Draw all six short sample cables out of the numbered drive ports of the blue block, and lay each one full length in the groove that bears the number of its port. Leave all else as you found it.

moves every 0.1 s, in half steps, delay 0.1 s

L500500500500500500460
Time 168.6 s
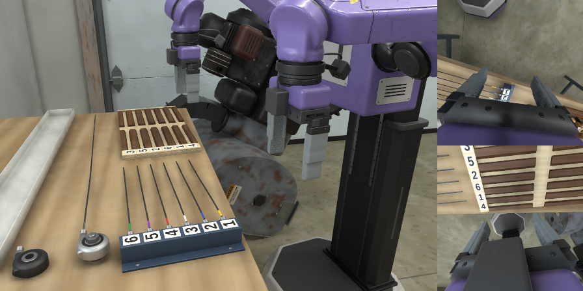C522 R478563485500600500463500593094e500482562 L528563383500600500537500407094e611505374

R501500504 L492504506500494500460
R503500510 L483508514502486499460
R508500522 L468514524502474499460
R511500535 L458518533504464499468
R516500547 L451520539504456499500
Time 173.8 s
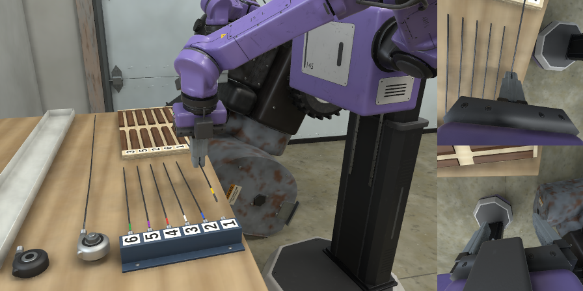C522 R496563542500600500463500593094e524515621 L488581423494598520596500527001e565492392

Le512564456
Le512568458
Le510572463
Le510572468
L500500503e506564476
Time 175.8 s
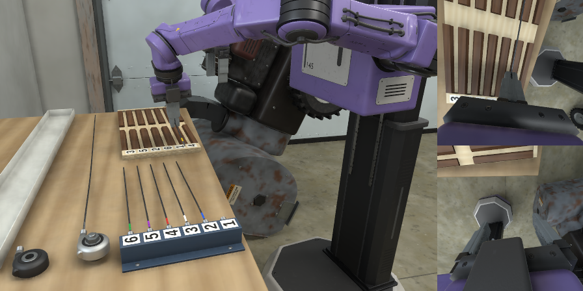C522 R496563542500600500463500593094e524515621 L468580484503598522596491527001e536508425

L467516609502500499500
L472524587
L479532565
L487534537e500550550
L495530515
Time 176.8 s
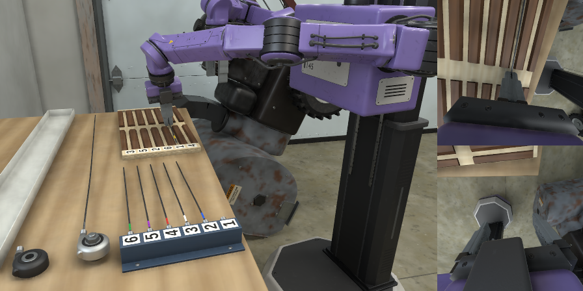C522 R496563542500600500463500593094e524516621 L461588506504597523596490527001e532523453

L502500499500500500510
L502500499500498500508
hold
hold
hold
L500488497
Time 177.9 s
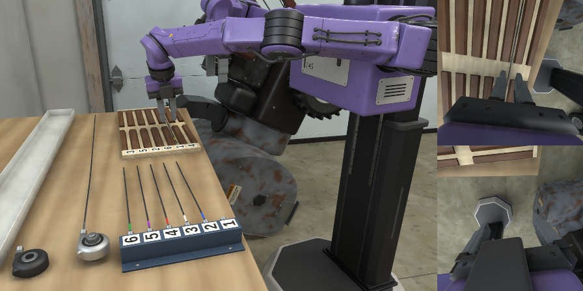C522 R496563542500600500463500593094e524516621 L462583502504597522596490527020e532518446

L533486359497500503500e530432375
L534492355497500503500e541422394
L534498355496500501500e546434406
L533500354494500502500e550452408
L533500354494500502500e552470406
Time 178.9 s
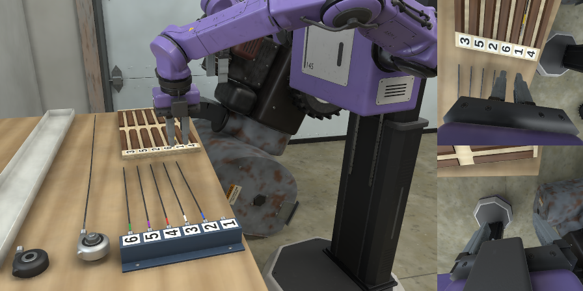C522 R497563542500600500463500593094e524516621 L476579441498599517596497527020e553499399

L531514361e556510436
L529522373496500501500e550516447
L525532397
L519542423
L511544451498500501500
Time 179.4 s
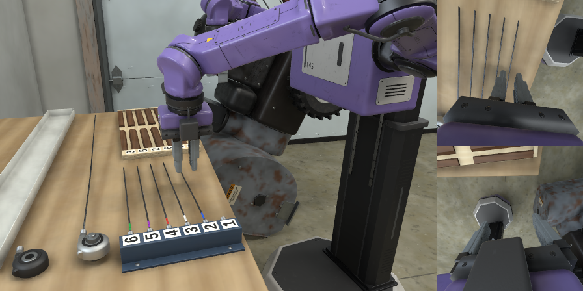C522 R497563542500600500463500593094e524516621 L482582416496599514596500527020e562501390

L505540475
L501528492
hold
hold
hold
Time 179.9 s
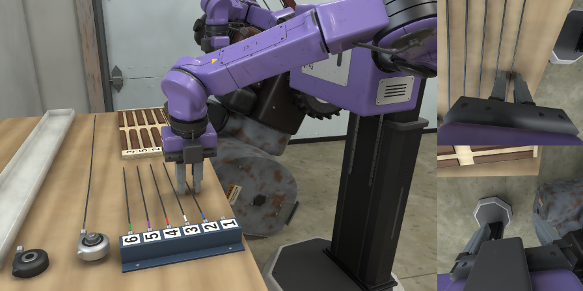C522 R496563542500600500463500593094e524516621 L483589410496599514596500527020e563505388

L500500500500500500480
hold
hold
hold
hold
L500500506
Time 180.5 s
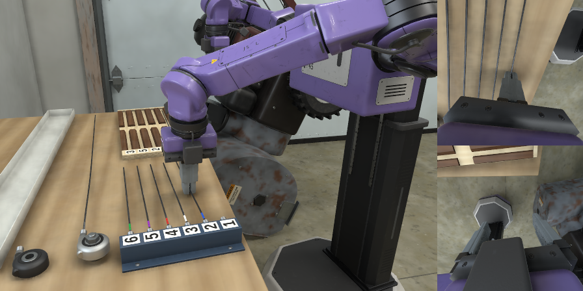C522 R496563542500600500463500593094e524516621 L483590410496599514596500527001e563505388

L498500513
L494498526
L490496540e483502511
L488482547506500500500e489498509
L488464547510500502500e498494504
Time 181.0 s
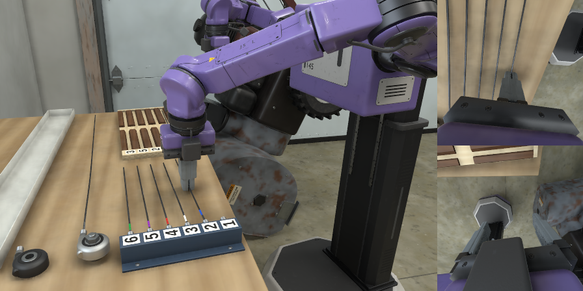C522 R497563542500600500463500593094e524516621 L482589414496599514596500527001e561504389

L491452536513500502500
L494454524510500502500
L496468514
hold
hold
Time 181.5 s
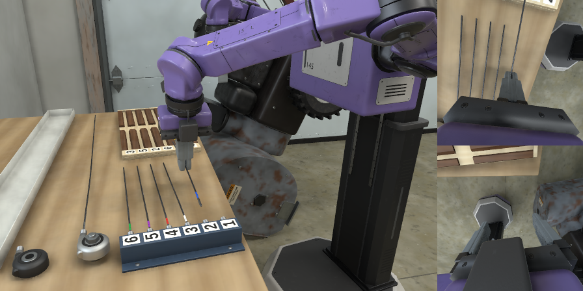C522 R497563542500600500463500593094e524515621 L481581420495598520596500527001e561502390

hold
hold
hold
hold
Le505520488
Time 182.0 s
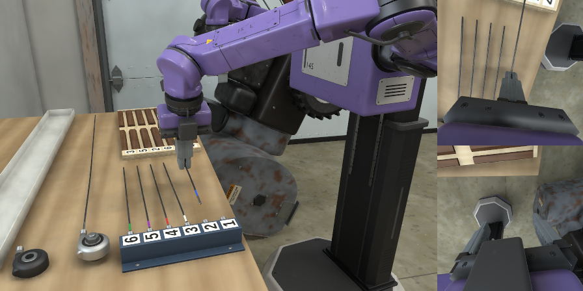C522 R497563542500600500463500593094e524515621 L480581420495598520596500527001e561502390

Le507536481
Le509548477
L500500500e507544481
L495498512e499528493
L489498530500500503500e488514505
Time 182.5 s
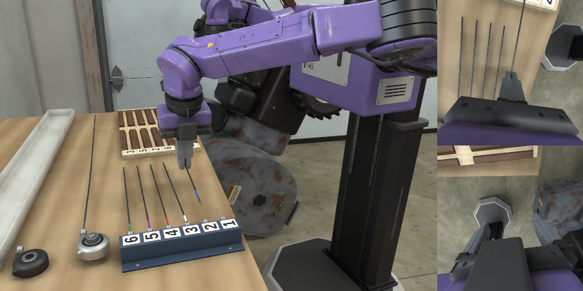C522 R497563542500600500463500593094e524516621 L480581420495598520596500527001e562508387

L475498560e470504523
L465498585500500506500e456498538
L456498609498500507500e443494554
L450498624497500508500e439492565
L448496631498500510500e434496574
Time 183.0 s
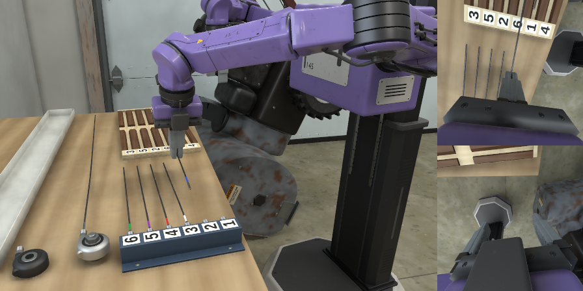C522 R496563542500600500463500593094e524515621 L474581435492598519596502527001e556510392

L445496633498500510500e437496583
L448496633499500511500e440498587
L447496635499500511500e443500596
L447496635498500513500e449504601
L445496633498498513500e450510611
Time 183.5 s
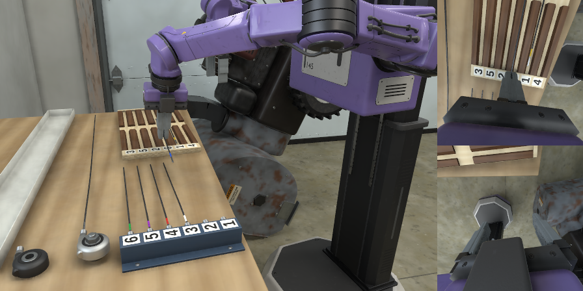C522 R496563542500600500463500593094e524515621 L463580463486597518596509527001e542509409

L445498633e458518620
L446500630498500510500e463528626
L449506622499500508500e471534630
L456512611499500508500e482544623
L463522589
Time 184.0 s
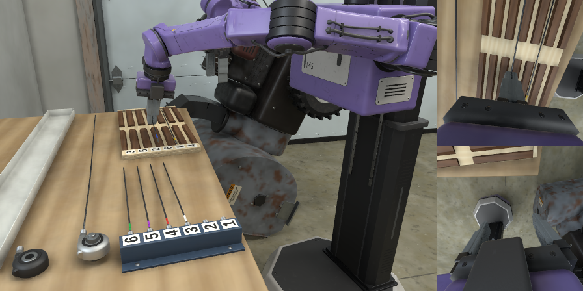C522 R496563542500600500463500593094e524515621 L452581490481597516595515527001e533514434

L472530569500500506500
L483532541
L491530521
L497520505
hold
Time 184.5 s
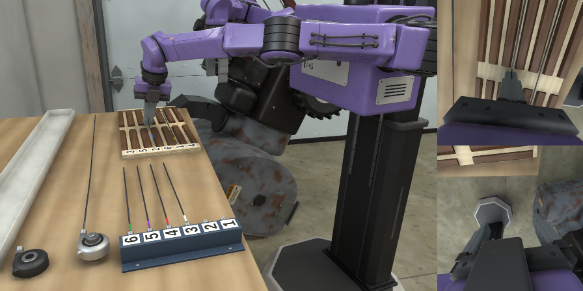C522 R496563542500600500463500593094e524515621 L447587502478596516595517527001e532523453

hold
hold
hold
hold
hold
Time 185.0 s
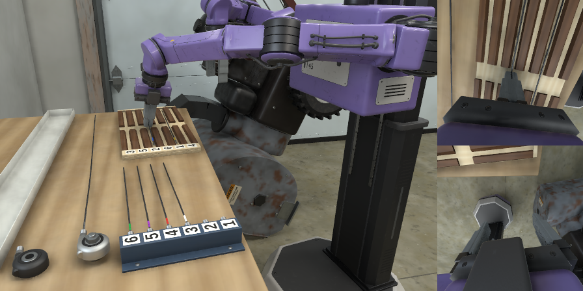C522 R496563542500600500463500593094e524516621 L447587502478596516595517527001e532523453

hold
L500500500500500500510
L500500500500500500508
hold
hold
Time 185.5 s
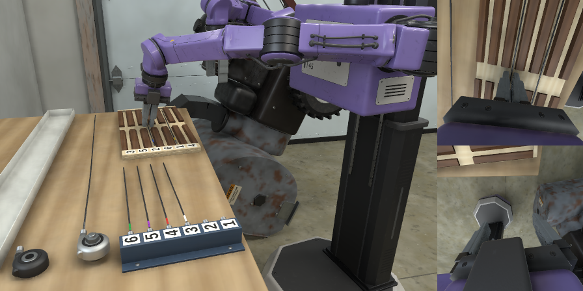C522 R496563542500600500463500593094e524516621 L447587502478596516595517527009e532523453

L500496497
L500484494
L504468483500500500511e495482473
L515460456499500498500e495466436
L525460421499500496500e499456401
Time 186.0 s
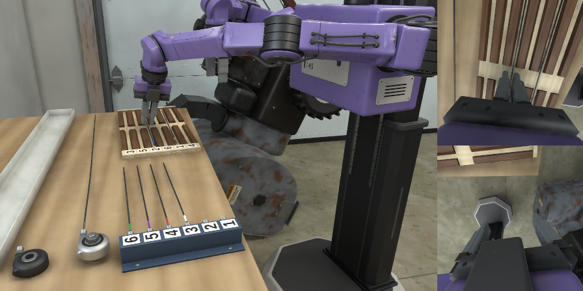C522 R496563542500600500463500593094e524516621 L447584500478596516595517527020e532522451

L534468389e509450372
L539480370499500493500e521458367
L544490360501500492500e529468368
L544498357499500490500e534480379
L544500357498500488500e542488388
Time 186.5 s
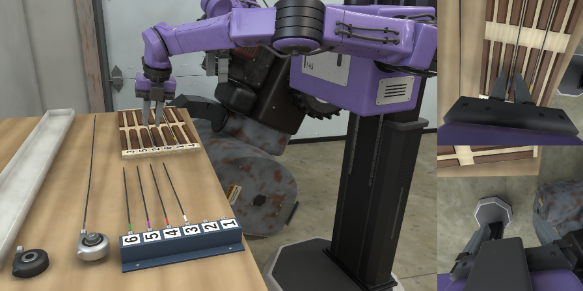C522 R496563542500600500463500593094e524516621 L454579477481597515595515527020e534513427

L546502356498500488500e544494397
L546502356500500487500e549494406
L546502356500500487500e551500412
L544502357500500487500e553502421
L544502357498500488500e551506427
